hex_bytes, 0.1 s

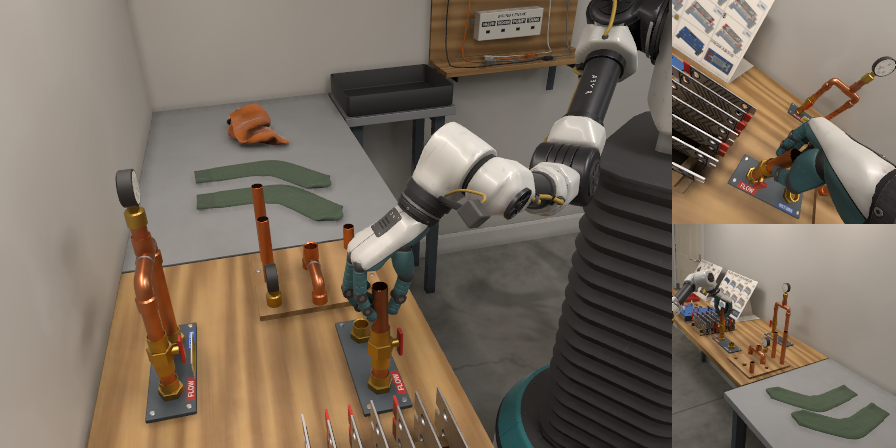R 39 489 591, 1 100 -6, -98 0 -20, 14, tips 15 32 124, 21 61 126, 4 61 126, -13 55 121, -28 57 109. Base. Camera 1447, -2 52 86, 100 4 0

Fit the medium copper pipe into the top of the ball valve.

7FA800819800800800FFF800800800800800800800800800800800800800800800800800800
